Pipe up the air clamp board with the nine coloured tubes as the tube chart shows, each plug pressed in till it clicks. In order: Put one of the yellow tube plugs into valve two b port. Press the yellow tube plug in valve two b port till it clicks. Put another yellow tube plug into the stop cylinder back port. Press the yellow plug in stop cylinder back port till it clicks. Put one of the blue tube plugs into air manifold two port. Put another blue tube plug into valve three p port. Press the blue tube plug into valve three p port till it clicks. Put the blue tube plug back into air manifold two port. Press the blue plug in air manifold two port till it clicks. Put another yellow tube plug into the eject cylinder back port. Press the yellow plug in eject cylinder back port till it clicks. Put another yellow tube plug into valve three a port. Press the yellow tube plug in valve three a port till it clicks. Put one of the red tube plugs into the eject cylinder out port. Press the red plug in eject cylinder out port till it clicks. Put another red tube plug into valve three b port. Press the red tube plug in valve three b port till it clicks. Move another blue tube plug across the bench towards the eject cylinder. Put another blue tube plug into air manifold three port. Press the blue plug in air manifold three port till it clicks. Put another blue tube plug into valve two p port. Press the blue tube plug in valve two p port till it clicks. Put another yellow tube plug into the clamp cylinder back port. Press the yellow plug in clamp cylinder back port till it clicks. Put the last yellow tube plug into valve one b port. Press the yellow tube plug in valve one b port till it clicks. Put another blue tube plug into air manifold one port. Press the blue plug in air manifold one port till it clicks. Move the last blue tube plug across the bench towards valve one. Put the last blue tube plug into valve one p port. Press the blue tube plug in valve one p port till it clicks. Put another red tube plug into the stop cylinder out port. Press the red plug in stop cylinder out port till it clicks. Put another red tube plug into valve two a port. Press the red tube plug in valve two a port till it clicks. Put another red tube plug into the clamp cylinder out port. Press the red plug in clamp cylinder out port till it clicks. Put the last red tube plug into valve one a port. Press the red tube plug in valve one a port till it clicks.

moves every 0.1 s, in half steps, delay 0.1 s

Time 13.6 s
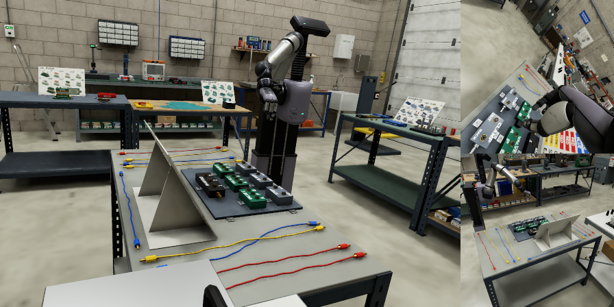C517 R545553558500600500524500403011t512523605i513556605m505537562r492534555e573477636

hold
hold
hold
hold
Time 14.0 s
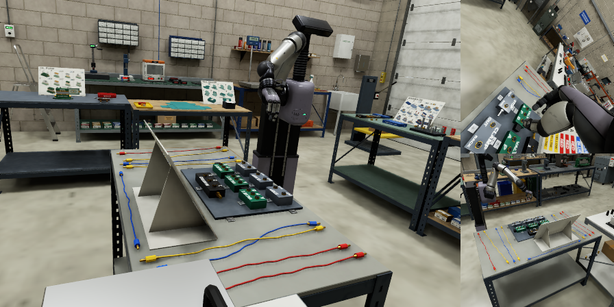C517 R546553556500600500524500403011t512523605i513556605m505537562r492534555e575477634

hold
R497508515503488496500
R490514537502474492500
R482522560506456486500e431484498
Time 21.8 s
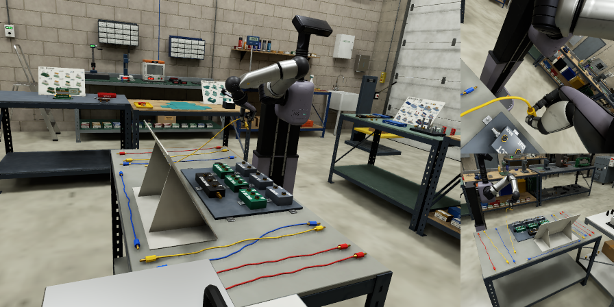C517 R525569603494599514592500540002t512530604i513552605m506538552r492536547e574503602

R503478421532570505500e423470505
R499484417535572502500e412480501
R494494412536574499500e399492497
R486506410538576495500e386506495
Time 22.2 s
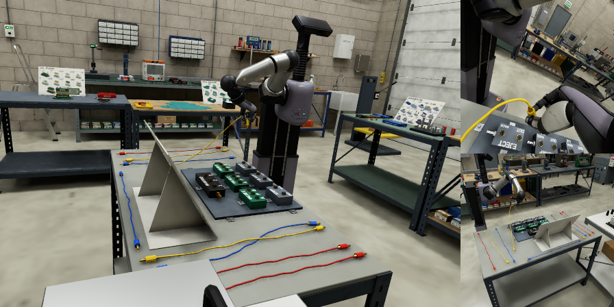C517 R525565590500594535600499501002t512530604i513552605m506538552r492536547e562498603

R480522411536578490500e376520496
R473536415535580486500e372536498
R466550419534580482500e383560492
R461564423532580479500e396580487
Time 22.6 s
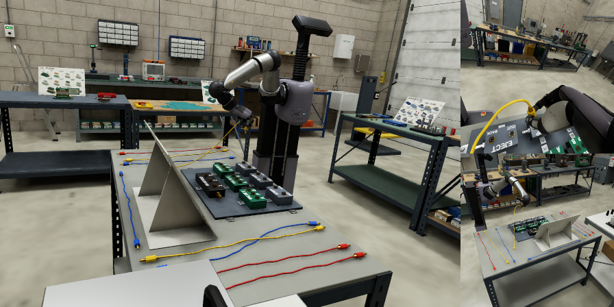C517 R523567575523584549591500458002t512530604i513552605m506538552r492536547e542500602

R459580427528578476500
R456598430526578473500
R459606440522572473500
R468606456515560476500
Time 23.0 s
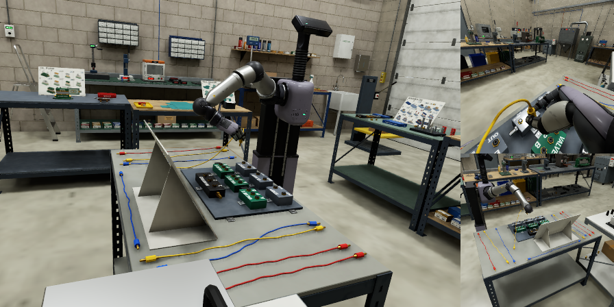C517 R518579561556569545563500423002t512530604i513552605m506538552r492536547e526515600

R480592475508542485500
R490572490502524492500
R496550497
R500530500t502510497i501490497
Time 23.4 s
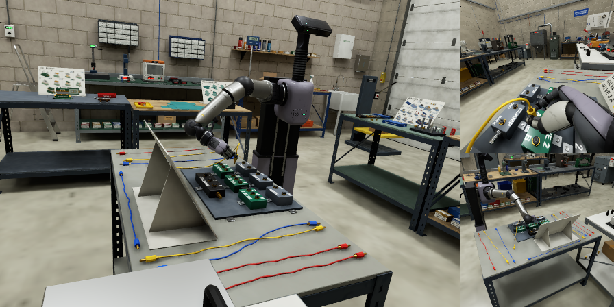C517 R514595555574559532540500408002t512530604i513552605m506538552r492536547e518530600

R501516502t502506498i501494498
Rt502504499i501495499m500500501r500500501
hold
Rm500499502
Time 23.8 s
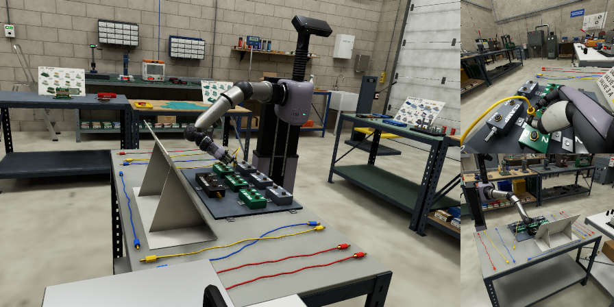C517 R513599555575559530538500407003t513530604i513552605m506538552r492536547e518533600

hold
hold
R500508504502500492500
R499518507504500486500
R497528506503500485500
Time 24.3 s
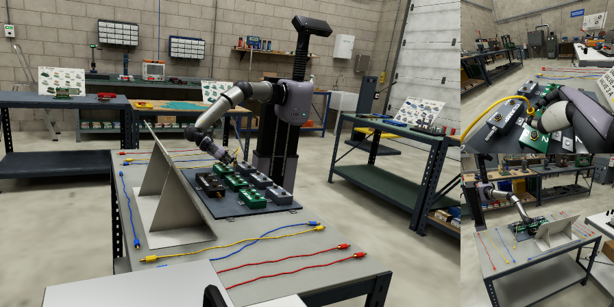C517 R513599555575558531538499408003t513529604i513552605m506537554r492536548e517534600

R498530505503500489500
R500528504
R502522504501500497500
R504518503
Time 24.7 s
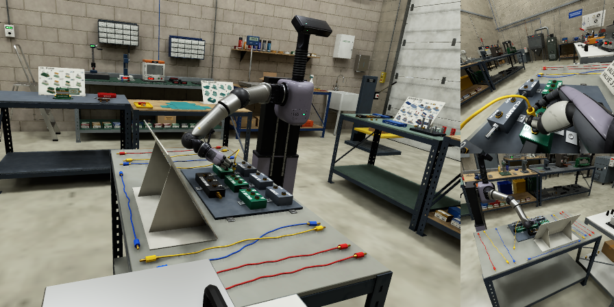C517 R513604555579552532538499408003t514529604i513552605m506537554r492536548e515542601

R503514501
R503510501498502505500
R503504501495500512500
R505500502488500529500t499506498r500499501
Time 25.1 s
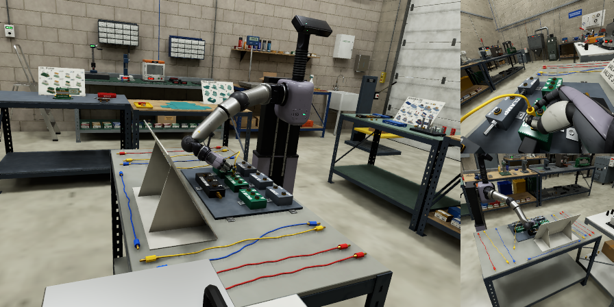C517 R513607555579552532538499407003t514529604i513552605m506537554r492536548e515545602

R506496503482500543500t499507498i501493498
R506494503479502554500t498509497i501492497m500501499r500500499e541390483
R507492505476502558500t498510497i501490497
R506494506476500561500t498511496i501489496
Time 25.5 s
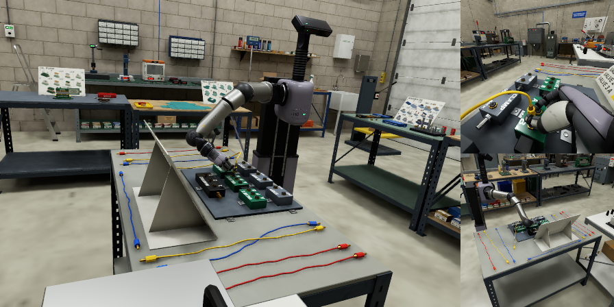C517 R514607555568569526538498407002t515530604i513552605m506537554r492535548e519533599

R506494506476500561500t499512496i502488496m500500499
R506494506478500561500t498512496
R507496505479500559500
R506496506486500542500
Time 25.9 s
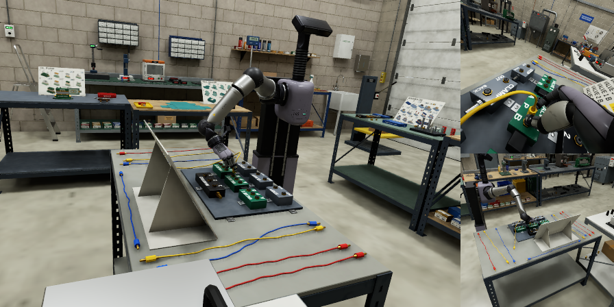C517 R514607555540591514538498407002t514530604i514552605m506538553r492536547e529517598

hold
R499500503498500508500
hold
hold
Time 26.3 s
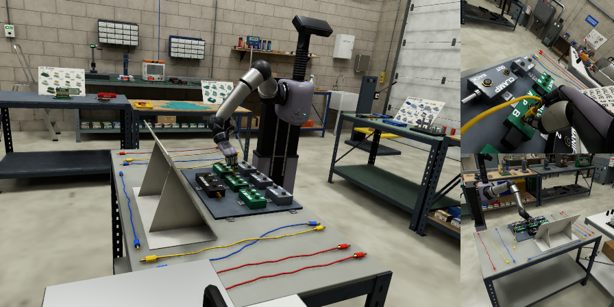C517 R514607556523597508538499407002t512531604i514552605m506538553r492536547e535511598

Rt502512496
hold
hold
hold
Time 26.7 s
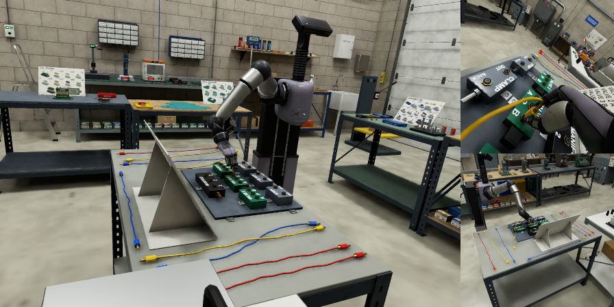C517 R514607556523597508538499407002t512531604i514552605m506538553r492536547e535511598

Rt503514494i502485494
R502502504t504521491i503479491
R502508504t504522490i503478490
R502514504
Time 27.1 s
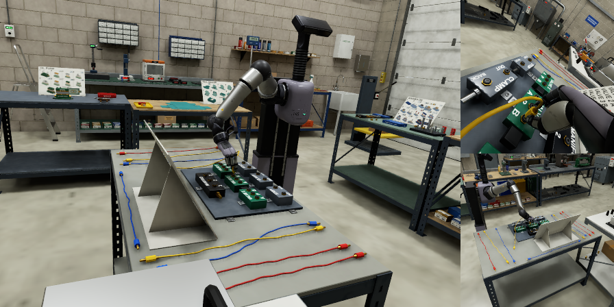C517 R514607556523597508538499407001t512531604i514551605m506538553r492536547e535511598

R501516502
R501516502
R501512502
hold
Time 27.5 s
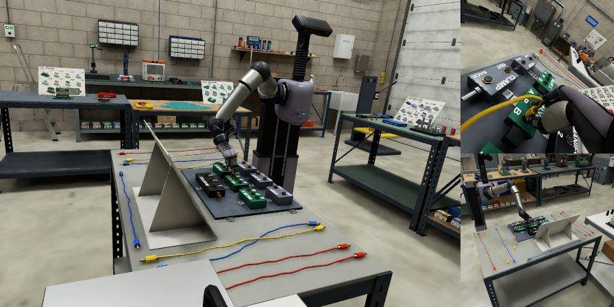C517 R514609556523597508538498407001t513531604i514551605m506538553r492536547e534512598

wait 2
R503504501t502511496i501488496
R504500498t499500500i500499500
R504498498t500499500i500501500
R503496501501500502500t500498500i500503500
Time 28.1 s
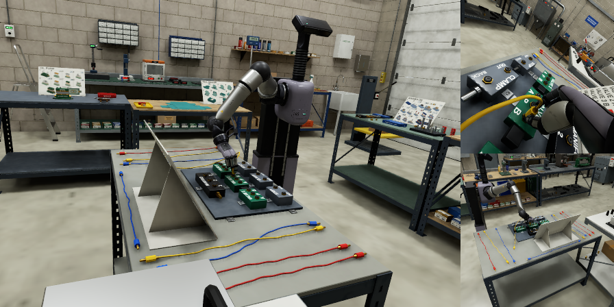C517 R514609556523597508538498407003t513530604i514552605m506538553r492536547e534512598

R503490501500500504500t500497500i500504500
R504480500499500507500
R504474500498500508500i500501500
R504472500498500508500t500496500m500499504r500499503
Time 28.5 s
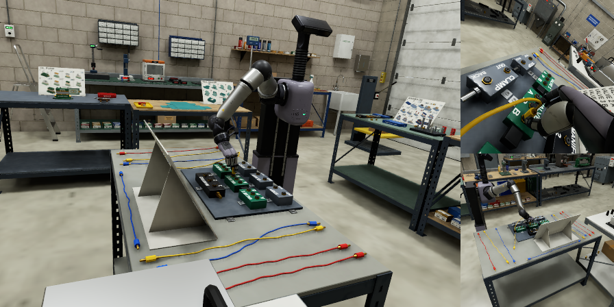C517 R514607556520598508538500407008t512527604i514556605m506538553r492536547e536511598

R503478501498500508500t500496500i499500500m500498506r500499504
R503484501t500496500m500498506r500500505
Rm500500505r500499505
Ri499501500m500501504r500499504
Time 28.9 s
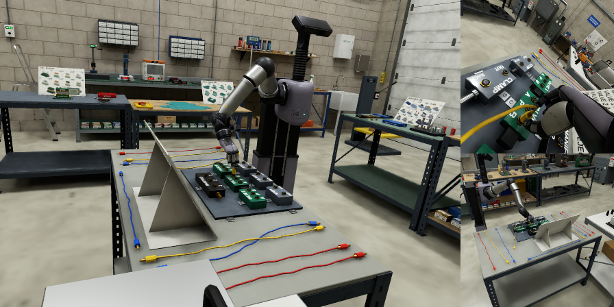C517 R514604555516598507538500407010t512523604i514556605m506536558r492535551e539507599

Rm500500502r500499503
Rm500500502
Rr500500501
hold
Rt500507501i500493501
R502496504501500502500t500501500i500498500
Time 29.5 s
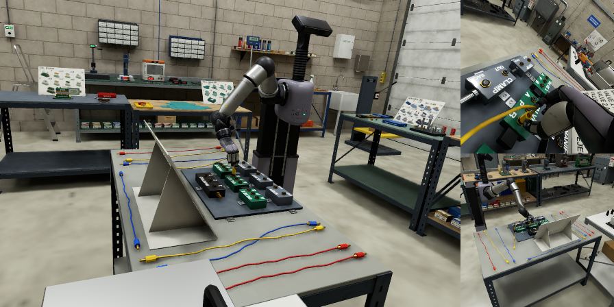C517 R514603555516598507538500407012t512522604i513557605m506536562r492534555e539507599

R502496504499500503500t501509498i501491497m500500499r500500499
Rt500505500i500494500m499500500r500500501
Rt500503501i500497501
R503498501i500499501r500500501
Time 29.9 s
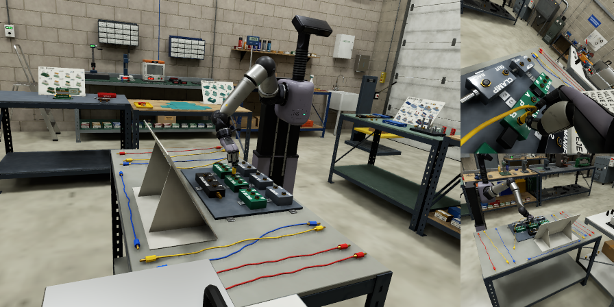C517 R514603556515599506538500407001t513530604i513549605m505536562r492534555e539507599

R503502501t500503499i501495498
R503508501t500502500i500499500
R502520504
R501530506t500505499i500497499r500500499
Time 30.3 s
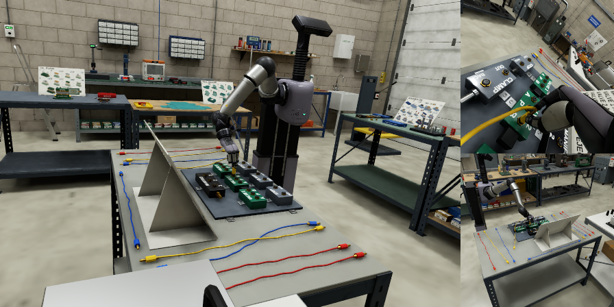C517 R514604555515599506538500407000t513530604i513548605m505536562r492534556e539507599

R501538506501500502500t501511496i502490496m501500498r500500497
R501540506t501507497i501493497m501500497
R500542504t501508498
Rt501508498i501493498m500500497r500500498
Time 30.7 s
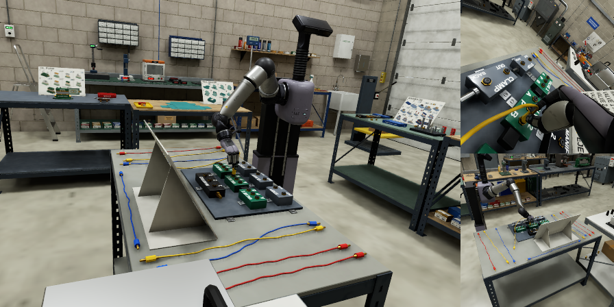C517 R514606556515599505538499407000t512532604i514547605m506536560r492534553e538508598

R500522504t501510497i501492497m500500497r500500498
R499506503t502511497i502490497r500500498
R501498502t502511496i502489496m500501498r500501498
R501496502t502512496i502488496
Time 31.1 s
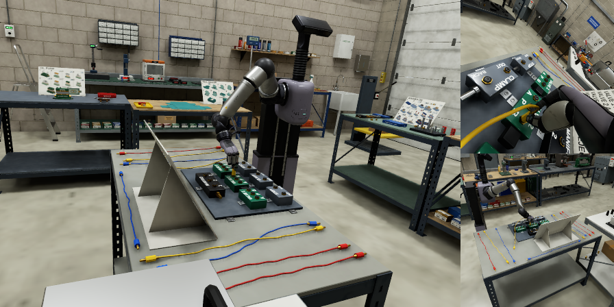C517 R514606556515599505538499408000t512532604i514548605m506536557r492534551e538509598

Rt502513495i502486495
Rt501514495i502485494m500500499r500501498
Rm500500498
Rt501510497i502489496r500501498
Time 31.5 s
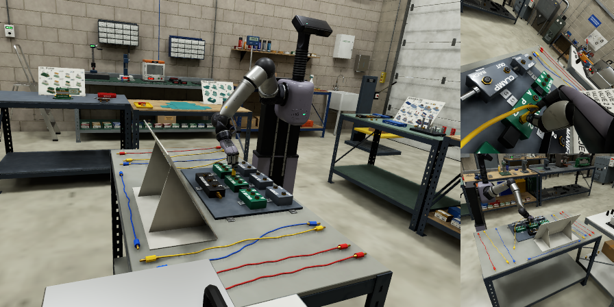C517 R514606556515599506538500407000t512533604i513547605m506537556r492535549e539508598

Rt502508497i502490496
Rt501504498i501495498m500500501r500499501
R503498501498500501500t501496500i500502499m500501503r500499504
Rt500490500i499508500m500499504
R500496500499500503500t500490501i499509501m500500503r500499505
R486480496t500491501i499508501m500500502r500499504
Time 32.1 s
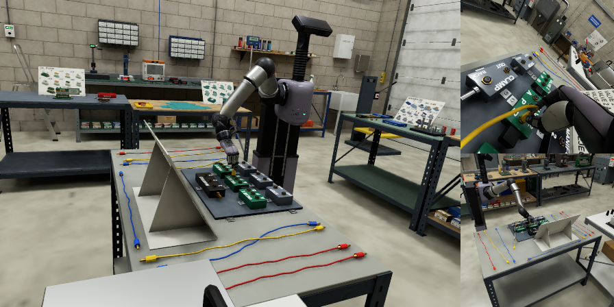C517 R514605556514599506538500407001t513530604i514550605m506538557r492535551e539508598

R472458490t500496500i500503500m500500502
R464422487498502505500t500499500
R456398494495506512500m499500502r500500501
R433400520491510521500
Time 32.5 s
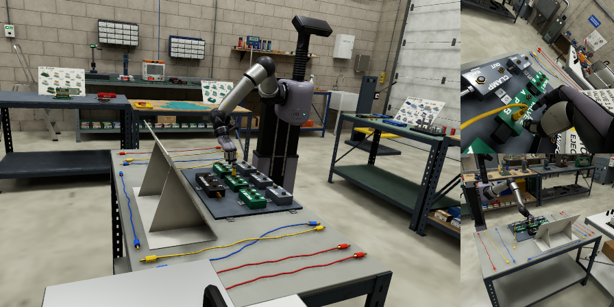C517 R510600554513599506538500407012t513522604i513556605m506537560r492534555e539506599

R406420550489514531500m500500502
R383452574487518539500
R371476585488520545500
R366492589488522550500e465480528
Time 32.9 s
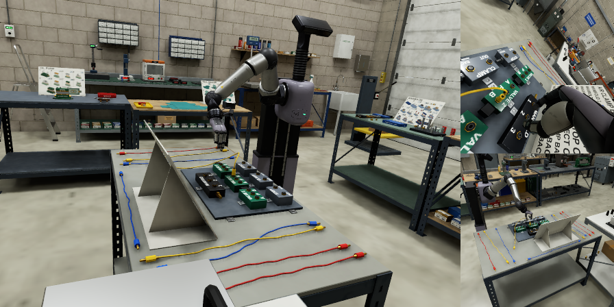C517 R496586560498600499531500405012t513522604i513556605m505537561r492534555e541497605

R366498589490524553500e462490522
R368500588491524555500e460500514
R367502587492524557500e461514503
R367508587493522556500
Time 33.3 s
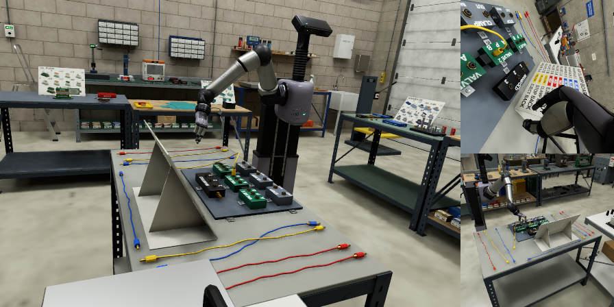C517 R472585574468595494518500402012t513522604i513556605m506537562r492534555e534495609

R369518586497522554500
R377544579498522551500
R391570567499520546500
R423590548500516538500
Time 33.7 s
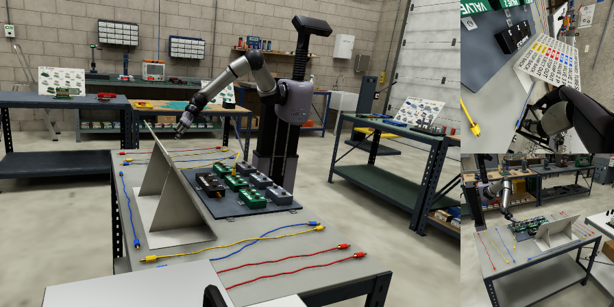C517 R448587588441580497505500400012t513522604i513556605m506537562r492534555e526502607

R456596528500510530500
R484582513500506518500
R497560506
R502536504500502504500
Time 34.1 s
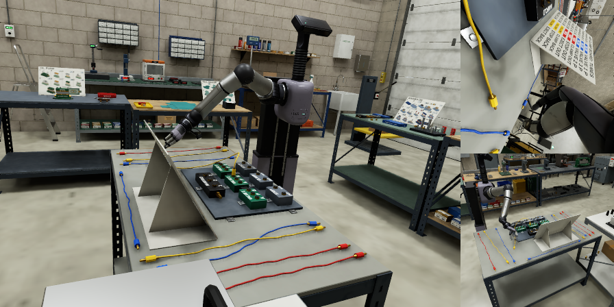C517 R437602594427568502497500400012t513522604i513556605m506537562r492534555e518517604

R503520501
hold
hold
hold
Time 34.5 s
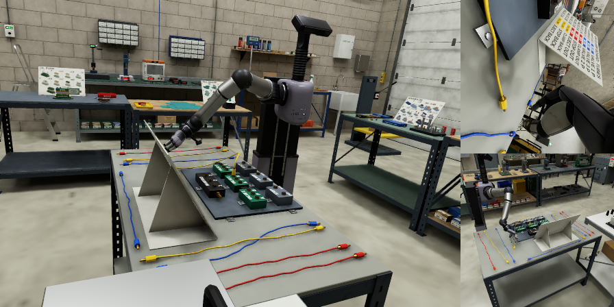C517 R437607595426567503496500400012t513522604i513556605m506537562r492534555e516521603

hold
R500520500500498500500
R500542500500494500500
R500564500
R500572500
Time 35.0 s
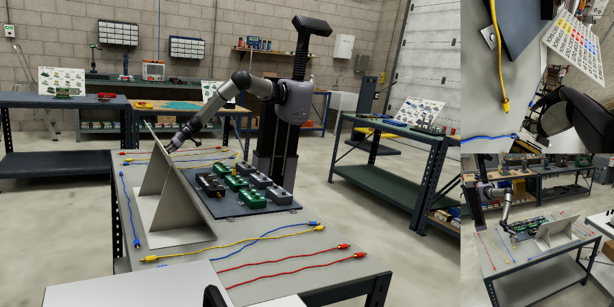C517 R437610595426567502497501400012t513522604i513556605m506537562r492534555e515523604

R500562500
R503548501
R503528501
R503516501
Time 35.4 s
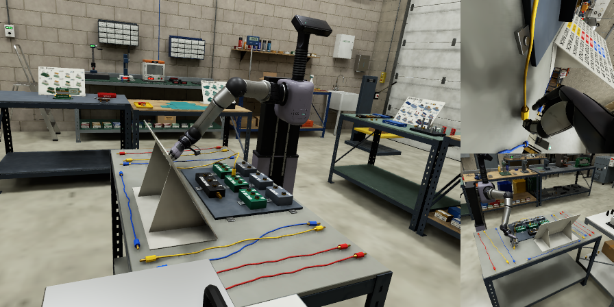C517 R437621594425567501499500400012t513522604i513556605m506537562r492534555e511531605

hold
R503502501
hold
hold
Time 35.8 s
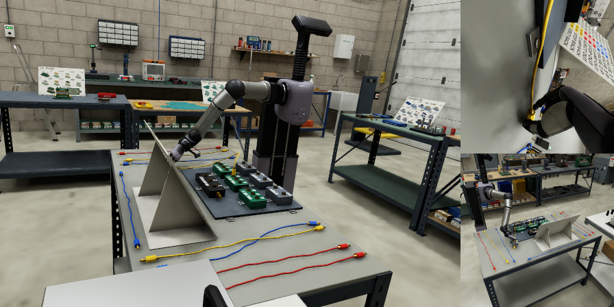C517 R437624594425567501499500400012t513522604i513556605m506537562r492534555e510533605

Rt500504500i500497500
R501498502499498498500t500505500i500496500
Rt500505500i500496500
Rt500505500i500495500
R502498499500500500500t500504500i500495500
